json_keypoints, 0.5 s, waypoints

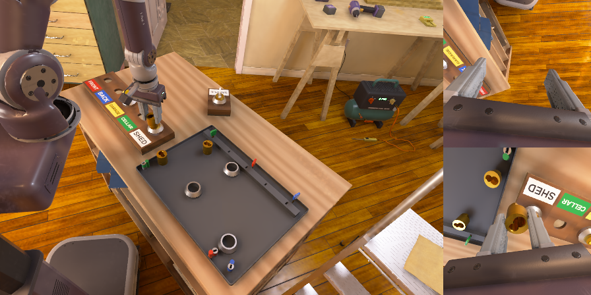R 291 -357 957, -1 0 -100, 39 92 0, 34. L 346 58 1100, 0 0 -100, 0 100 0, 94. Base. Camera -358 -466 1555, 64 -13 -76, -11 -99 7
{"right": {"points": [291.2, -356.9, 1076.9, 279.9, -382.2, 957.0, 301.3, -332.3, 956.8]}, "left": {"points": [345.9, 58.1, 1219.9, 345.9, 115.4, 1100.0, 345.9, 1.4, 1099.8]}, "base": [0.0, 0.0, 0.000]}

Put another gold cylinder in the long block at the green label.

{"right": {"points": [403.4, -310.7, 1063.7, 401.1, -331.1, 943.6, 405.1, -288.8, 943.8]}, "left": {"points": [345.6, 58.5, 1220.1, 345.7, 115.5, 1100.1, 345.7, 1.5, 1100.1]}, "base": [0.0, -0.1, 0.001]}
